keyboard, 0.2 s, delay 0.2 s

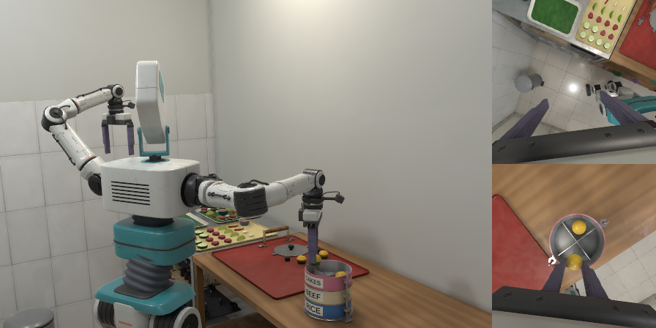R 201 567 1484, 0 100 0, -25 0 -97, 38. L -560 283 2067, 0 100 0, 87 0 -49, 128. Base. Camera 1568, -1 17 99, 100 3 0

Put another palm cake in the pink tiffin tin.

R> f8 s1 x1
